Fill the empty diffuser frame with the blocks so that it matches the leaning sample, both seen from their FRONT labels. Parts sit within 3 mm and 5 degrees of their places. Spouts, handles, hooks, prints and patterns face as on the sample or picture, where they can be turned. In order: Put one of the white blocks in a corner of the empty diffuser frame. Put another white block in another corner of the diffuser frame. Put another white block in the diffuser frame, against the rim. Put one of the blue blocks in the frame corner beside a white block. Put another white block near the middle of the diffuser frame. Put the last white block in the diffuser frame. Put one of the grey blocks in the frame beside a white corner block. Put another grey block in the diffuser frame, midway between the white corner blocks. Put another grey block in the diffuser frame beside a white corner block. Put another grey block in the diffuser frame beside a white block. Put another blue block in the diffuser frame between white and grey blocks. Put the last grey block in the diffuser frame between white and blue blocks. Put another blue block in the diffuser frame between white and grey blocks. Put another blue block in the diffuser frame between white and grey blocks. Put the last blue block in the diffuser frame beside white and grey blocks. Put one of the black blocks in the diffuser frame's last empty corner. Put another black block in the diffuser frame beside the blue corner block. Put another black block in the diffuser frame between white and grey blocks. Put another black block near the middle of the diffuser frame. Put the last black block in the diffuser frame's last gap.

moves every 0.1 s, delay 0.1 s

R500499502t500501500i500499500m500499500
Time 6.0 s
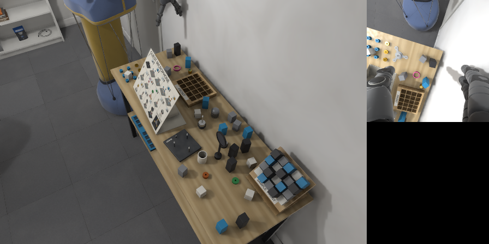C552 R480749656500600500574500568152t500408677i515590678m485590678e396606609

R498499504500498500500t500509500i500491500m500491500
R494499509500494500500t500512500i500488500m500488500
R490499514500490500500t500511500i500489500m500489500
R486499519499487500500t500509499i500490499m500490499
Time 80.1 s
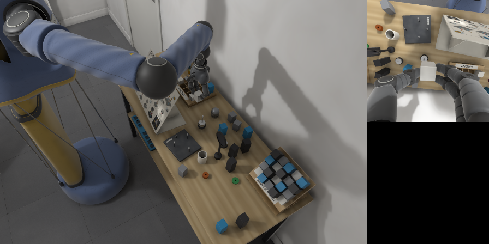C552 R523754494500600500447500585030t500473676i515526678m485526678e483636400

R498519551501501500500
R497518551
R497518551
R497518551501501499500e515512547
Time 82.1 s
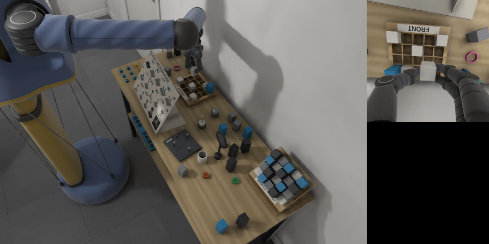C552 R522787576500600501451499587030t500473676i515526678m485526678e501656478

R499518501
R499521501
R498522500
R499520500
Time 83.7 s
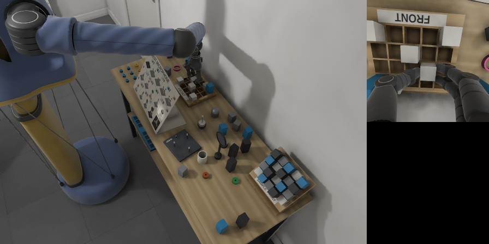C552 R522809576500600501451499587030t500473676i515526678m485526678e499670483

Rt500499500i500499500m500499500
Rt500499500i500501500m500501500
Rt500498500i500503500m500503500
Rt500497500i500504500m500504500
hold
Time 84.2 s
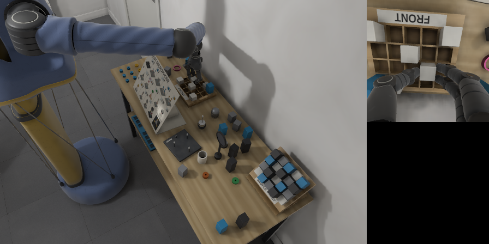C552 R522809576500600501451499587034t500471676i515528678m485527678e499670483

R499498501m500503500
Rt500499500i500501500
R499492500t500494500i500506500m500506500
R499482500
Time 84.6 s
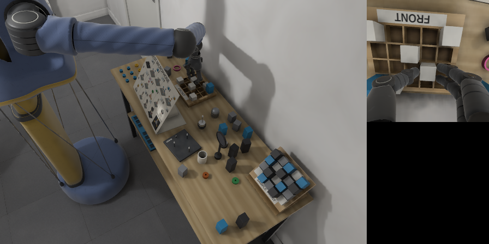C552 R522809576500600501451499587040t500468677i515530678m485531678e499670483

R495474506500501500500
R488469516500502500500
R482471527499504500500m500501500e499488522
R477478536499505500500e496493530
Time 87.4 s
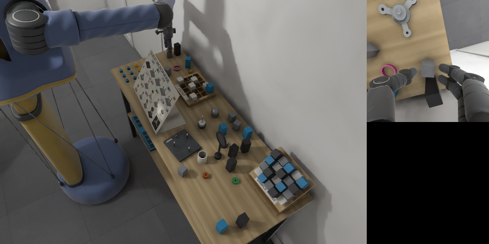C552 R479804647500600500484500599047t500464676i515534678m485534678e475678546

R498505500t500499500i500499500m500500501
Ri500501500m500501500
Rt500497501
Rt500503501i500497501m500495500
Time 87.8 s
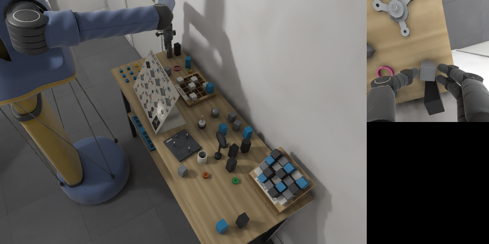C552 R479807647500600501484499599045t500466676i515533678m485533678e474680546

Ri500496500m500495500
Rt500505500i500495500m500495500
Rt500506500i500495500m500495500
Rt500506500i500495500m500495500
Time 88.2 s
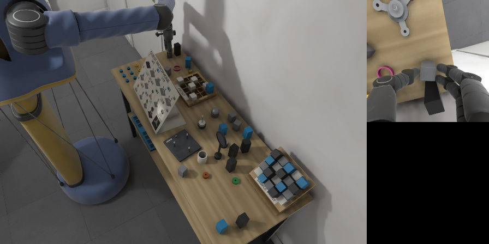C552 R479807647500600501484499599037t500469677i515529678m485529678e474680546

Rt500505500i500495500m500495500
Rt500505498i500497499m500497499
Rt500514495i500490497m500490497
Rt500522491i500484494m500483494
R499499500t500524490i500481493m500481493
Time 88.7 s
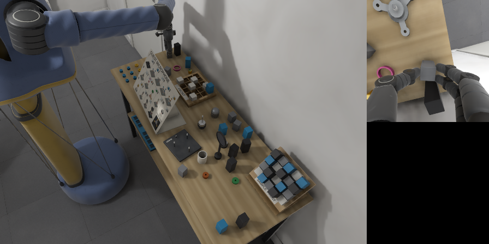C552 R479807647500600501484499599032t500473677i515527678m485527678e474680546

R499497500t500524490m500480493
R499489499i500481494
R500480498
R502469494500499500500e509481494
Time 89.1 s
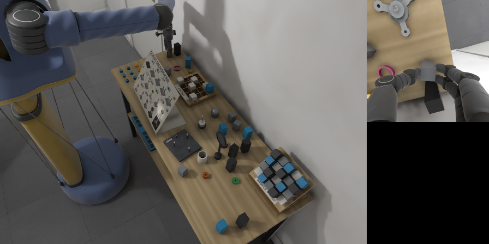C552 R479805647500600501484499599030t500474676i515526678m485526678e475679546

R504462487500498500500e515475486
R509464475500497500500e520477476
R514471464499495501500
R518478457499494501500
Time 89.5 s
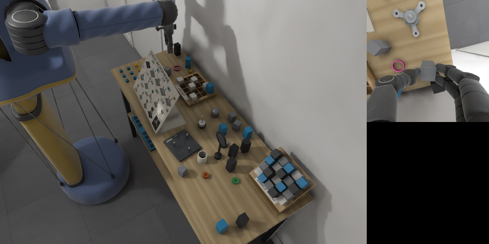C552 R481791641501600501481499598030t500474676i515526678m485526678e482670538

R519485454500493501500
R519487453500493500500e520488458
R519488453499493500500e517487459
R518491454499493500500e515490459
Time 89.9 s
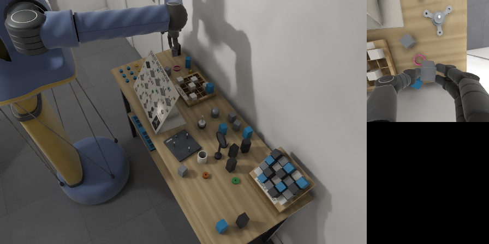C552 R490784621501600501471499596030t500474676i515526678m485526678e492663518

R519495454499493501500e513493459
R519499453499493501500e511494459
R519501453499493500500
R518502456500493500500
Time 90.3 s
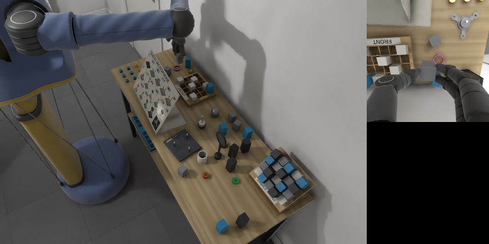C552 R499782600500600501461499592030t500474676i515526678m485526678e498658498

R516501461500494500500
R512501470499496500500
R508500479499497500500
R503500490
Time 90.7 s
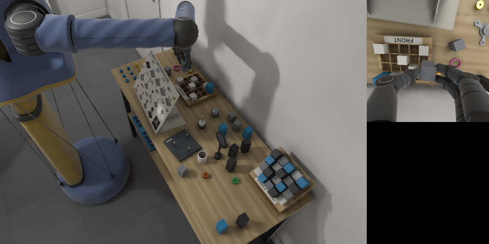C552 R506783582500600501452499588030t500474676i515526678m485526678e501657482

R500499498
hold
hold
R499504500
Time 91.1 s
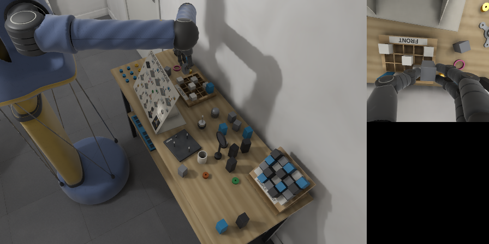C552 R507783580500600501451499587030t500474676i515526678m485526678e501657480

R499511500e499506503
R498517501
R498520501
R498522501
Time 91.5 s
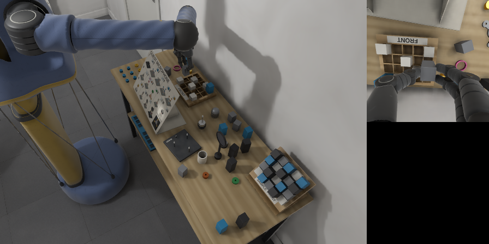C552 R508788580500600501451499587030t500474676i515526678m485526678e501659481

R499520501
R498516500
R498513500
R499509501
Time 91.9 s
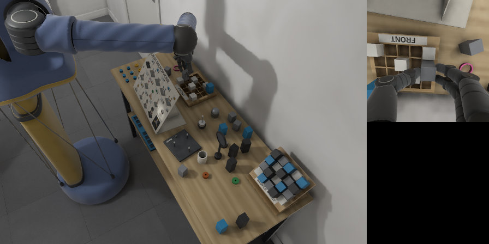C552 R507797580500600500451500587030t500474676i515526678m485526678e500666482

R499507501
R498507500
R498507500
R499506500
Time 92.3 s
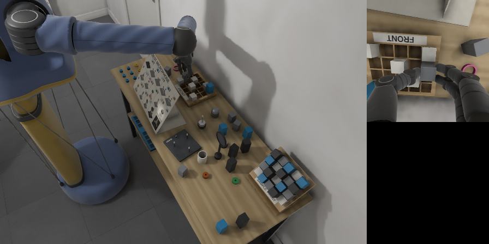C552 R507802580500600500451500587030t500474676i515526678m485526678e500668483

R499504500e500501504
R499502500e500500502
hold
hold
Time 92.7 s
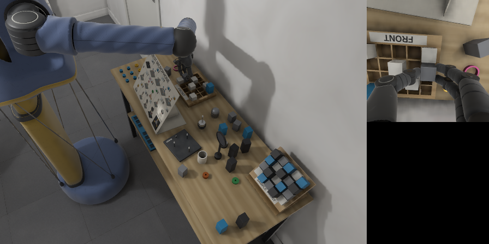C552 R507804580500600501451499587030t500474676i515526678m485526678e500669484

hold
Rt500517494i500485495m500485495
Rt500506499i500495499m500495499
Rt500499500i500501500m500501500
Rt500498500i500502500m500502500
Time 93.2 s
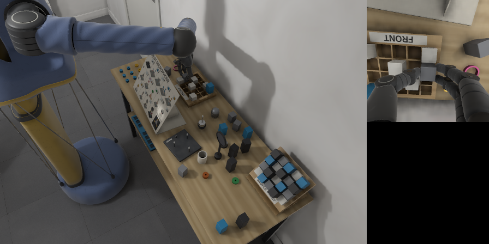C552 R507804580500600501451499587031t500473676i515526678m485526678e500669483

Rt500497499i500504500m500503500
Rm500503500
Rt500498500i500503500m500503500
Rt500498500
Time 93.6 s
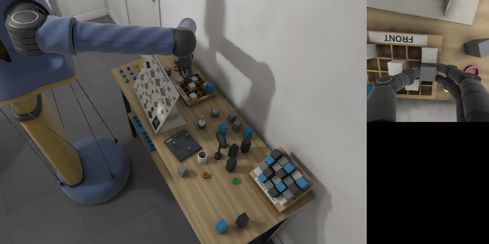C552 R508805580500600501451499587037t500470676i515530678m485529678e500669484

R498496501t500495501i500504500m500504500
R499488501t500493500i500505500m500506500
R498480501500499500500
R490475506500496500500i500503500
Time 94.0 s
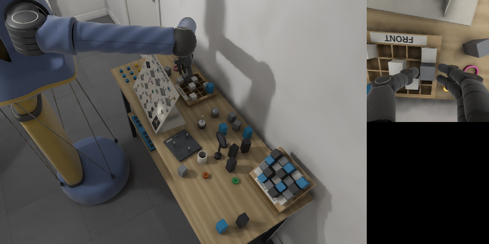C552 R507803580500600501451499587045t500466676i515534678m485533678e500668483

R480474512500492500500t500499500
R472480518500488500500
R466490522499485500500e497494524
R464498524499484500500e496497527
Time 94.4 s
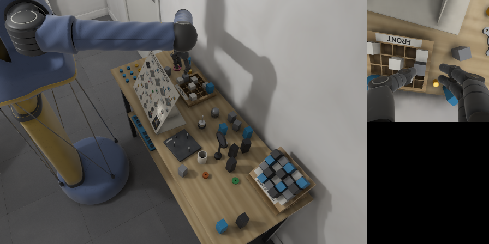C552 R500793584500600501442499581052t500462676i515536678m485537678e500663485

R465502524500484500500e495502528
R466508521500485500500e495505525
R470511519500487500500
R476512514500490500500
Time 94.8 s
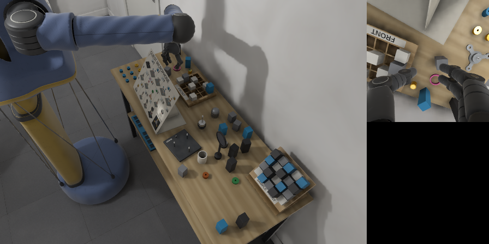C552 R485794595500600501424500565052t500462676i515536678m485537678e498662498

R483509511500493500500
R491506505
hold
R499499500
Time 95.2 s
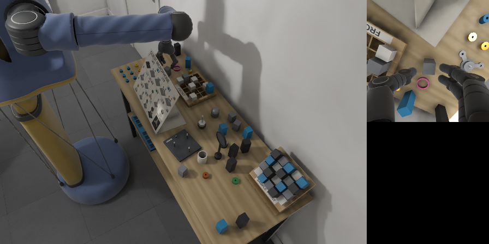C552 R478799599500600500417500556052t500462676i515536678m485537678e496665505

hold
R498500501
R497506502
R497513503t500503500i500497500m500497500
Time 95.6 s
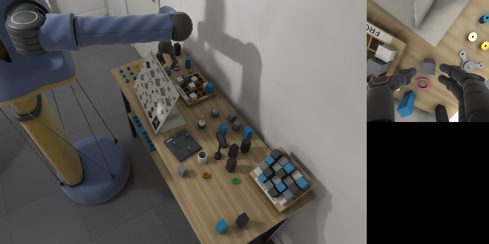C552 R478799599500600500417500556052t500462676i515536678m485537678e496665505

R498515502t500505499i500496499m500495499
R499512501t500502500i500497500m500497500
R499508500t500506499i500495499m500495499
R498505500t500499501i500500501m500500501
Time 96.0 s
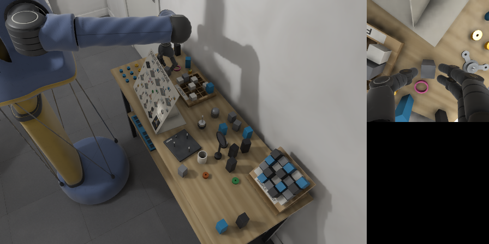C552 R477805600500600500417500556045t500466676i515533678m485533678e495670506

R498502500
R498500501
Rt500504500i500496500m500495500
Ri500494500m500494500
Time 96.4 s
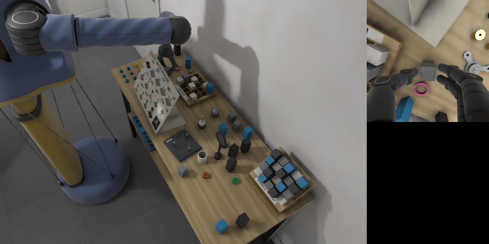C552 R477807600500600500417500556045t500465677i515533678m485533679e495671506

Rt500505500m500494500
Rt500505500i500494500m500494500
Rt500505500i500494500m500494500
Rt500499500i500498500m500498500
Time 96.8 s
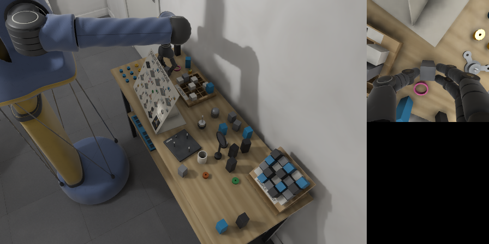C552 R477807600500600500417500556034t500470677i515528678m485527679e495671506

Rt500509497i500493497m500493497
Rt500518493i500487495m500486495
R499498500t500526490i500482493m500481493
R499489499i500483494
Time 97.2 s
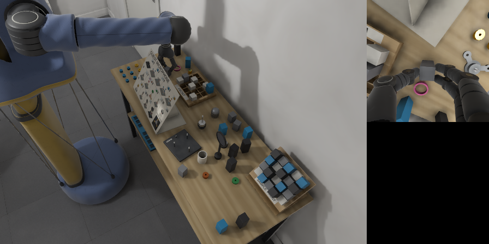C552 R477807600500600500417500556031t500471676i515525678m485525678e495671506

R500479498500501500500
R503468495500502500500i500482494e505479490
R506459491500503500500e506474487
R508453489500504500500e507471482
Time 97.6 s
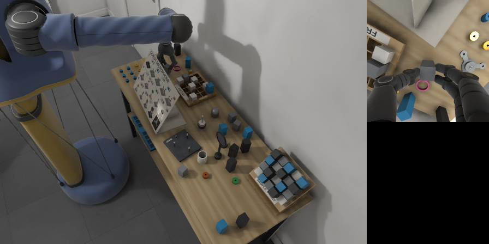C552 R478799598500600501418500557030t500472676i515525678m485525678e496665503

R509453486500504500500e507473478
R515459478499507500500e506476472
R521468470499510501500e507482465
R527483464499511501500e506492461
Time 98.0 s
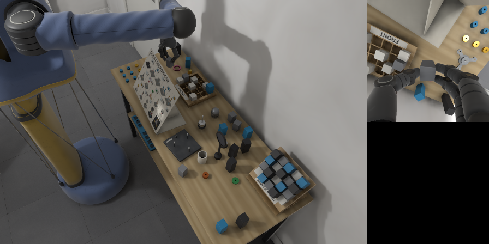C552 R483779591501600501423500563030t500472676i515525678m485525678e500653493

R528497460500512501500e505502457
R530503460500513500500e503502459
R528511459499513500500e501507461
R526513463499512500500e500509466
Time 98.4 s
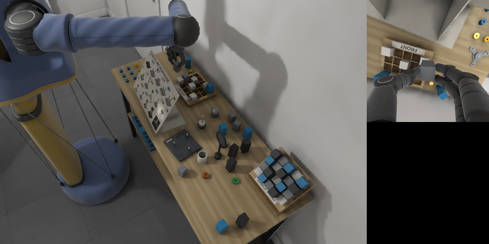C552 R496776574500600501436499577030t500472676i515525678m485525678e502651474

R524512467500510499500e499509468
R518509474500508499500e499508477
R512506481499506500500e499506485
R506502491e499502491
